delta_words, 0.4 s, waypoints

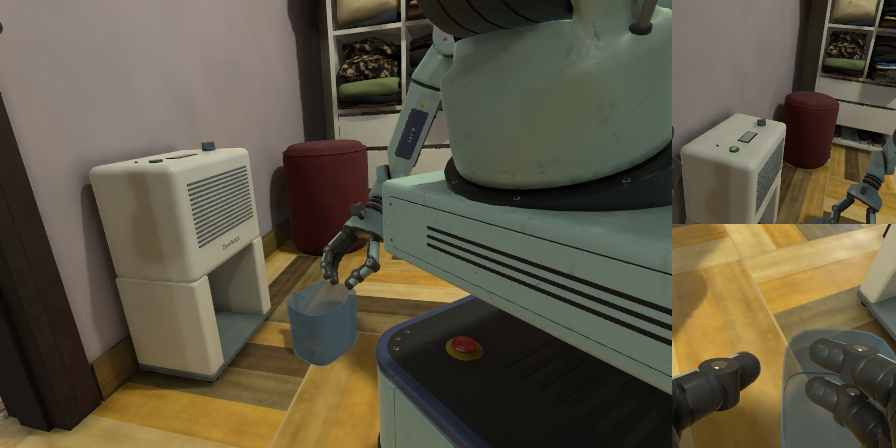R -12 371 761, -50 67 -54, -73 1 68, 33, tips 0 -29 175, 15 27 177, -15 27 177. L -256 -133 402, -1 7 100, 99 -16 2, 152, tips 0 92 177, 15 -91 178, -15 -91 178. Camera 579, -2 30 95, 100 7 0

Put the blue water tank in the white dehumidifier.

R left 3 down 9 near 2 tipaway 1 ccw 1 open 7t500496501i500503500m500503500 L right 0 tipaway 0
